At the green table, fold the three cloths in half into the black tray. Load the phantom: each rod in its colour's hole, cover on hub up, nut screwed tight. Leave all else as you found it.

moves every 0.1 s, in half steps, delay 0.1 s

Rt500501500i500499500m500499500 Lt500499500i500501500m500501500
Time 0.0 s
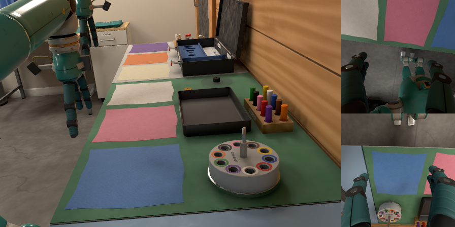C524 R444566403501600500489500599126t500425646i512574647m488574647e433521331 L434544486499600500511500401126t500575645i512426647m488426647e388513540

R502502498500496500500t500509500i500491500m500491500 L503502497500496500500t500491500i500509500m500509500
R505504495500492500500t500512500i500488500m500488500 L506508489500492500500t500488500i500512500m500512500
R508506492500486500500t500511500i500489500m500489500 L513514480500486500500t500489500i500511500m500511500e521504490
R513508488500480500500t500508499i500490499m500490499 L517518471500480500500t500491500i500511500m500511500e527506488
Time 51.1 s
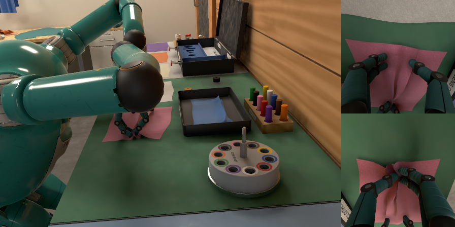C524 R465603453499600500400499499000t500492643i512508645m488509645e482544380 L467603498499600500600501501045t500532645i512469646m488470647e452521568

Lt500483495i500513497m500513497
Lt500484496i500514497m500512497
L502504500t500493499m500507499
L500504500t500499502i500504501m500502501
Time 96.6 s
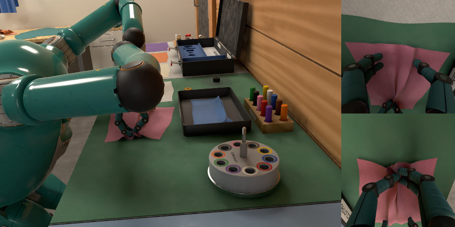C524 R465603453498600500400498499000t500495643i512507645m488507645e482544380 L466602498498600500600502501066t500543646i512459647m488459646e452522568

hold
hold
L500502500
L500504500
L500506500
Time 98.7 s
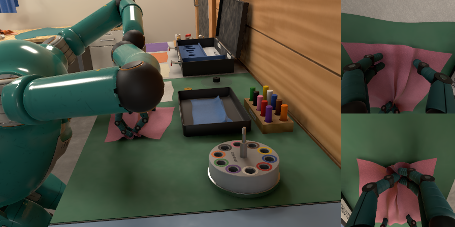C524 R465603453498600500400498499000t500495643i512507645m488507645e482544380 L466603497499600500600501501064t500542646i512459646m488463646e453523568

Lt500465490i500527494m500525494
Lt500473492i500523495m500521495
Lt500485496i500516497m500514497
L500502500t500518507i500489504m500487504
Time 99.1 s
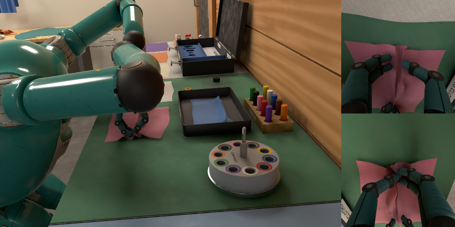C524 R465603453498600500400498499000t500495643i512507645m488507645e482544380 L466604498498600500600502501012t500512638i512482642m488484642e453523568

Lt500522508i500484505m500483505
L500500500
Lt500516504i500488503m500488503
Lt500514503i500490502m500491502
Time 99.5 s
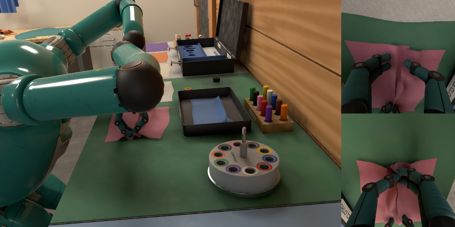C524 R465603453499600500400499499000t500495643i512507645m488507645e482544380 L466603497498600500600502501032t500524643i512475645m488474645e453523568

Lt500513503i500491502m500492502
Lt500513503i500492502m500492502
Lt500513502i500493501m500493501
Li500494501
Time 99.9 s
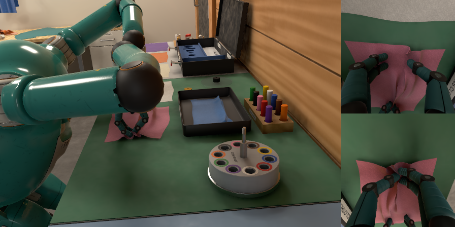C524 R465603453499600500400499499000t500495643i512507645m488507645e482544380 L466603497498600500600502501044t500530645i512469647m488469647e453523568

Lt500512502
Li500496501
hold
Lt500512501
L503506503m500499500
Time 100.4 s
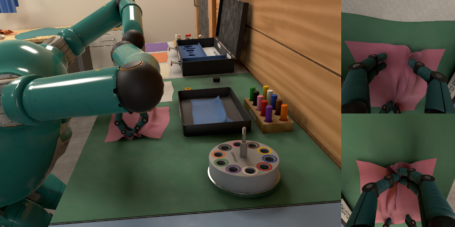C524 R465603453499600500400499499000t500495643i512507645m488507645e482544380 L466603497499600500600501501047t500531646i512468647m488466647e453523568

Lt500507501i500499500
Lt500497500i500505499m500505499
Lt500496500
Lt500495500m500506500
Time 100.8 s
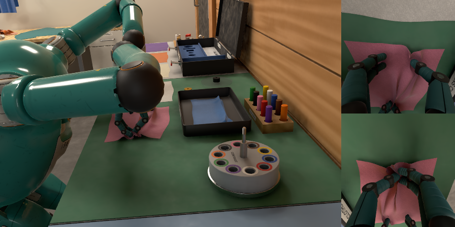C524 R465603453498600500400498499000t500495643i512507645m488507645e482544380 L466603497499600500600501501050t500535646i512468647m488467647e453523568

Lt500495500i500505500m500505500
Lt500495500i500504500m500505500
Lt500494500i500504501m500505500
Lt500499500i500505500m500505500
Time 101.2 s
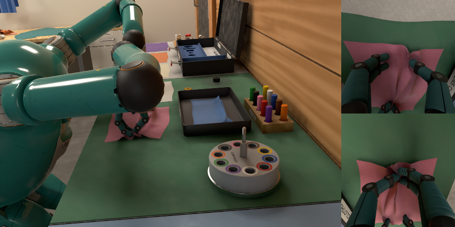C524 R465603453498600500400498499000t500495643i512507645m488507645e482544380 L467603497499600500600501501041t500532646i512475647m488474647e453523568

Li500505500m500505500
Li500506500m500505500
Lm500505500
Li500506500m500505500
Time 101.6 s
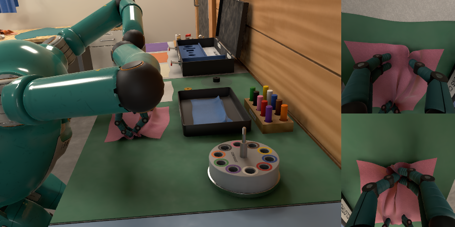C524 R465603453499600500400499499000t500495643i512507645m488507645e482544380 L466603497499600500600501501037t500533646i512478647m488479647e453523568

L500508502m500505500
L500506502i500506500m500505500
Li500501500m500505500
Li500501499m500505500
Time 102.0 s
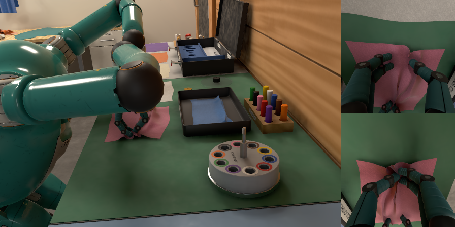C524 R465603453499600500400499499000t500495643i512507645m488507645e482544380 L466603497498600500600502501034t500533646i512479647m488485647e453523568

Lm500505500
Lm500505500
Lm500505500
Lm500506500
hold
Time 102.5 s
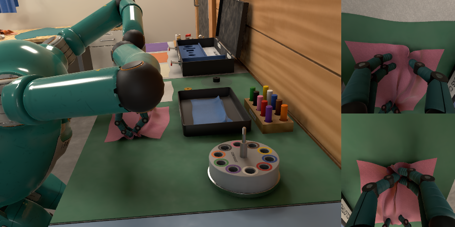C524 R465603453499600500400499499000t500495643i512507645m488507645e482544380 L466603497499600500600501501031t500533646i512479646m488490647e453523568

Lt500497499i500501500m500503499
Lt500484496i500511497m500511495
Lt500473491i500519493m500519490
Lt500469488i500523491m500523488
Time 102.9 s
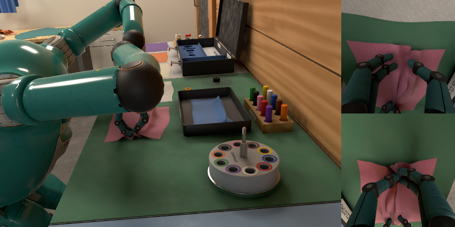C524 R465603453498600500400498499000t500495643i512507645m488507645e482544380 L466603497498600500600502501010t500521643i512488644m488499644e453523568

Lt500476490i500519492m500518491
L500502500i500513496m500516493
Lt500483492m500517492
Li500508497m500518492
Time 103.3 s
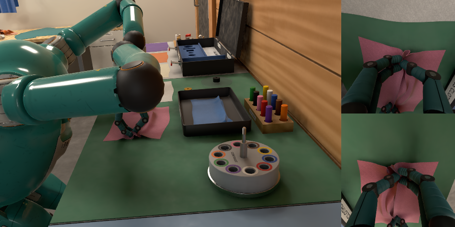C524 R465603453499600500400499499000t500495643i512507645m488507645e482544380 L466604497498600500600502501000t500513641i512501641m488503643e453523568

Lt500481491i500509496m500518491
Lm500519491
Lt500480490m500518490
R500496500 L500498500i500509495
R500490500 L500494500t500479489i500510495
R500482500 L500486502
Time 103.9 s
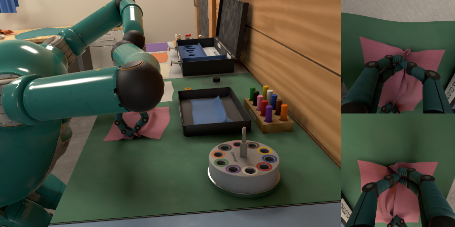C524 R465602453498600500400499499000t500495643i512507645m488507645e482544380 L466603497498600500600502501000t500513642i512502641m488504644e453523568

R500476500500498500500 L500476502500498498500
R500472500 L500470500m500518489
R500468500 L500468498
R500466500498498498500 L502466500500498500500
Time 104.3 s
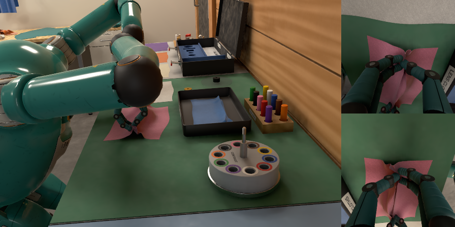C524 R465596453499600500400499498000t500495643i512507645m488507645e482540380 L466597497499600500600501502000t500513642i512502641m488504644e451520569

R502466500 L500466502
R502468500 L502466500
R504468501500498500500 L504466501500498498500
R508468502 L505468503
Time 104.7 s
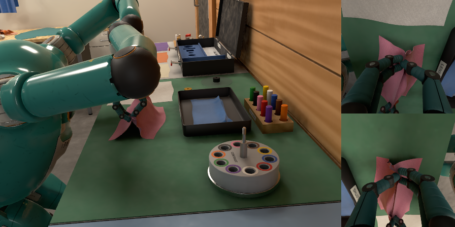C524 R465588453500600500400500496000t500495643i512507645m488507645e481537381 L466589498500600500600500504000t500513642i512502641m488504644e448517570

R510468502 L507468506
R513470505 L507470506e489488502
R517472506 L509472506e490486500
R517472506 L511474506
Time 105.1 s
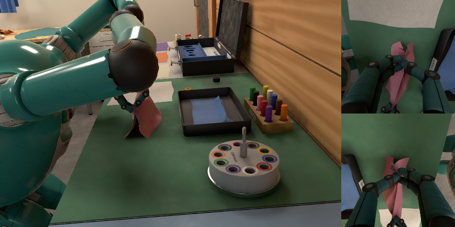C524 R468582454500600500400500496000t500495643i512507645m488507645e480534382 L468582499500600500600500504000t500513642i512502641m488504644e446515570

R519472508 L513474507
R521474509e497484503 L513474507
R521476507 L515474507e503510505
R519476506 L512476509e505514505
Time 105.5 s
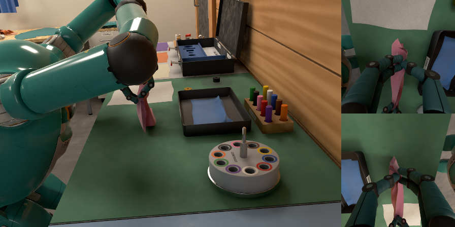C524 R473576456500600500400500496000t500495643i512507645m488507645e480531383 L471576500500600500600500504000t500513642i512502641m488504644e445515571

R517478506 L510480508
R513484505 L509482506
R511488505 L507486504
L504492501
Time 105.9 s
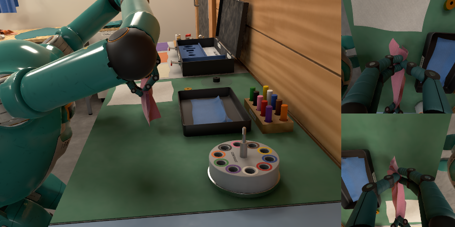C524 R476572457499600500400499496000t500495643i512507645m488507645e480530385 L473573502500600500600500504000t500513642i512502641m488504644e445515572

R502496500
L500500500
R500500500
hold
